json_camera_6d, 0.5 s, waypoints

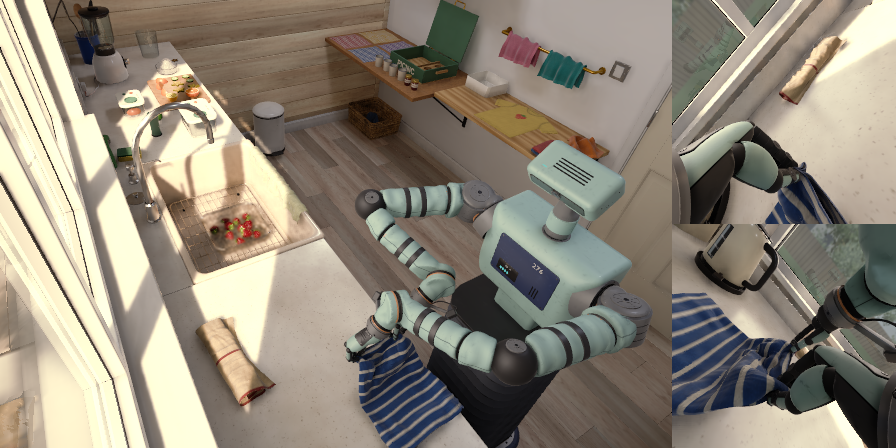R 165 309 1226, -22 77 60, -83 17 -53, 1, tips 13 29 105, 17 42 105, 4 43 106. L 52 348 1173, -1 71 71, 88 -33 34, 0, tips 12 -29 105, 17 -39 104, 4 -39 104. Base. Camera 2063, 6 -74 -67
{"right": {"position": [0.165, 0.309, 1.226], "rotation": [0.507, 0.617, -0.601, -0.833, 0.173, -0.525], "gripper": 0.001, "thumb": [0.013, 0.029, 0.105], "index": [0.017, 0.042, 0.105], "middle": [0.004, 0.043, 0.106]}, "left": {"position": [0.052, 0.348, 1.173], "rotation": [-0.473, -0.627, 0.619, 0.881, -0.329, 0.340], "gripper": 0.000, "thumb": [0.012, -0.029, 0.105], "index": [0.017, -0.039, 0.104], "middle": [0.004, -0.039, 0.104]}, "base": [0.000, 0.000, 0.000]}

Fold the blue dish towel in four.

{"right": {"position": [0.141, 0.319, 1.284], "rotation": [0.509, 0.601, -0.617, -0.835, 0.172, -0.522], "gripper": 0.000, "thumb": [0.015, 0.054, 0.096], "index": [0.016, 0.027, 0.098], "middle": [0.004, 0.035, 0.101]}, "left": {"position": [0.028, 0.359, 1.231], "rotation": [-0.475, -0.613, 0.632, 0.880, -0.330, 0.341], "gripper": 0.000, "thumb": [0.015, -0.051, 0.096], "index": [0.016, -0.026, 0.099], "middle": [0.004, -0.035, 0.101]}, "base": [0.000, 0.000, 0.000]}
